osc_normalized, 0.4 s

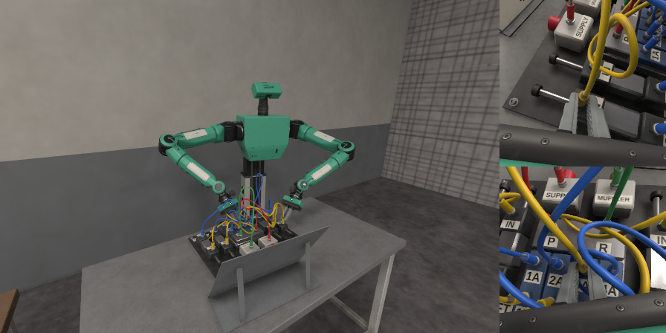R 524 -313 81, 53 34 -78, 54 -84 0, 13. L 552 -61 80, 31 -62 -72, -90 -44 -1, 13. Base. Camera 1556 -603 706, -91 31 -29, 32 95 1

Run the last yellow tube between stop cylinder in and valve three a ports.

[0.005, 0.004, 0.023, 0.000, 0.000, 0.000, 1.00, 0.002, -0.001, 0.017, 0.000, 0.000, 0.000, 1.00, 0.000, 0.000, 0.000]
